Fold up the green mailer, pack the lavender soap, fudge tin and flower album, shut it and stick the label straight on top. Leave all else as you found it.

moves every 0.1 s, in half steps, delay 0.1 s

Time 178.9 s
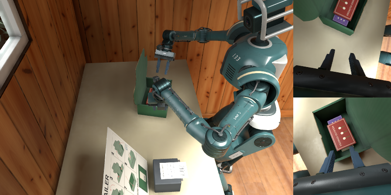C543 R517719546480583449407500536040e590696611 L506710462502593536600500495040e548668385

R457474611504486497500 L385484531498516499488
R438468590505484498500 L399488536497514501500
R427470559506482496488 L422496543499512502500
R438482507506486496500 L457504554499506502500
R456496464505492498500 L488510559
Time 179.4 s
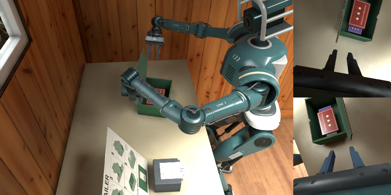C543 R502712570489586450403501523034e578687606 L481706472508594534598498481028e534666408

R475508451 L503510551e488496528
R488508462 L506508537
R495506479 L503504520
R498502490500500500500
R499500497
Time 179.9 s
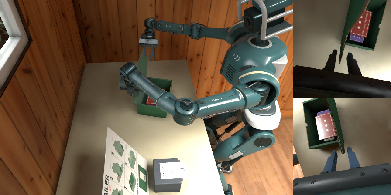C543 R498713561491587451402501521028e573687602 L482708482507594533598499482028e532666413

hold
hold
L500500500
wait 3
R497500501500498500472 L498500499500500500472
L497500496500498500500
R496500498500496500500
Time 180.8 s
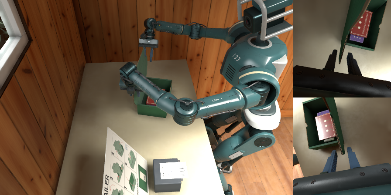C543 R497713561491587451402501520027e573687602 L482708482507594533598499482025e532666413

R496500498500500500500 L499500497500496500500
R504500497500516500500 L503500499500486500500
R515500497500536500500 L510502498500474500500
R525500490502556501500 L518502500499454502500
R530500486502570501500 L526502502500434500500
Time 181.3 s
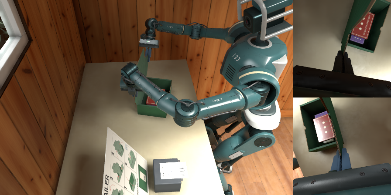C543 R499713560483587453406500535002e579689606 L483708481502594534600499496002e534666408

R532502481501580498500 L530502507500420500500
R531502475501584498500e530516515 L530502511500416500500e512484477
R525502468501586498500e508516497 L529502517498414499500
R521502464501588498500e486514484 L528502521501412498500
R517504462500588500500e465516467 L526504524502412501500
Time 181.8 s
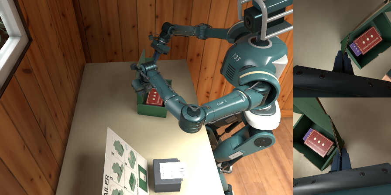C543 R507713553455586477454500589002e585693609 L491708484478594526577500564002e536663403

R514508460501586507500e454522449 L525506526504414506500
R514512460499582515500e455520448 L527510525507420513500
R515518463499574524500e458500458 L529516522511428522500
R516522472500554531500e472488479 L531520514513446527500
R515524483503534533500e486486493 L529522506513466531500
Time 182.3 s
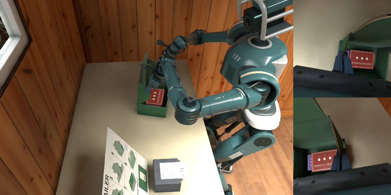C543 R511715543438578514523501597002e575695599 L498710490452587509517500598002e533662411

R515524492504518531500e497488505 L525522499510484530500
R513522497504508527500e502486510 L520522497508494524500
R513520497506502523500e487452512 L518520496506498523500
R511516497507498522500e466402505 L516520495503500520500
R508516497507494517500e454368492 L513518493500504518500
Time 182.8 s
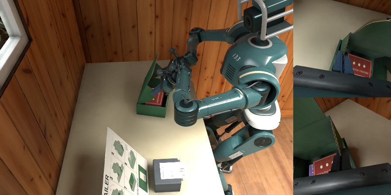C543 R515721540421558522531506595002e572684601 L504715490430571510508495600002e533667411

R507514499507492517500e447350464 L511518492498506517500
R509514500509492518500e444350433 L513518493498508517500
R506508505507496513500e461394435 L509512496499506511500
R502502505e483450467
L502504501
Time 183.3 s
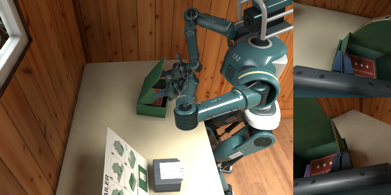C543 R517724541413546520525504597002e562655591 L506718488421560514514496599002e533670410

hold
L501504498500500500522
hold
hold
R500500500502500501500
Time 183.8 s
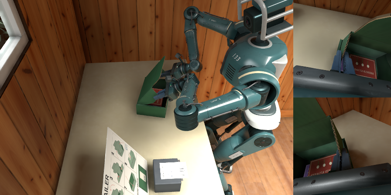C543 R517724541414546521526504597002e562655591 L506719488421560513514497599016e534670410

hold
hold
hold
L507492499
L518482496498502499500
L536462496486516497500
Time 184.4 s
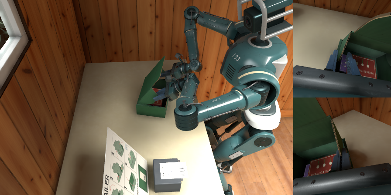C543 R517724541414546521525504597002e562655591 L507718489421560514514497599024e534670410

L549442500467534494500
L554430512448552491500
L551430524434564489500
L549430532425574489500
L544430536426576487500
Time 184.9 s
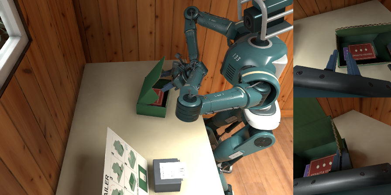C543 R517724541414546521525504597002e562655591 L519704490430570517547527584024e534655410

L524424546429578484500
L497418559434580480506
L468418571446576474500
L450426576456570473500
L438458565469550477500
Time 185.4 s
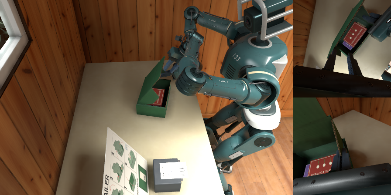C543 R517724541414546521525504597002e562655591 L521684504453588511588546509030e535636424

L427498550485526486506e490508563
L438536529495508493500
L458554512498500499514
L490552502500500500500
L518542496500500496521
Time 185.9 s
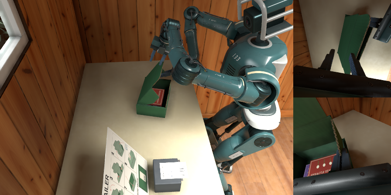C543 R517724541414546521525504597002e562655591 L507684515467594506592533481045e533638437

L526540493498500490500
L523548494497500487514
L513558497497500485500
L503564499497500485493
L494562499496500487500e493528510
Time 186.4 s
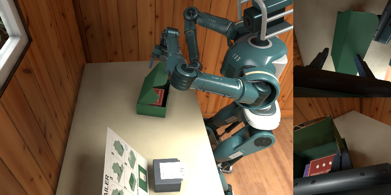C543 R517725541413545521525504597002e562656590 L511697514477597505595524480072e530646437

L488552501498498490500
L490536502498498495500
L494518499
hold
hold
